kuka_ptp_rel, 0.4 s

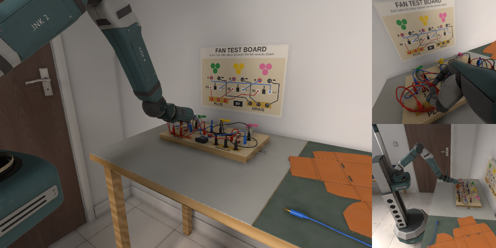R joints 13 45 110 -36 65, 705 -117 91, 68 40 -61, 50 -86 0, 0, tips 18 36 106, 19 56 108, 6 45 63. Torso joints 597. Base. Camera -124 -415 364, 90 30 -31, 31 -95 -3

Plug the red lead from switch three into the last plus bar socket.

PTP_REL {A1 1.46, A2 5.06, A3 -4.51, A4 -0.42, A5 0.00}
GRIP(0.1)
